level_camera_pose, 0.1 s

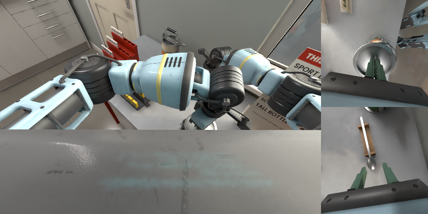R 202 558 548, -27 92 27, 70 0 71, 46. L 142 432 194, 0 100 0, -79 0 -61, 4. Base. Camera 622, 0 84 54, 100 0 0
R550640387473592527570500571046 L536608298500600500421500439004 B500500500

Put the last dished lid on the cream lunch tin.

L534611297500600500421500439000
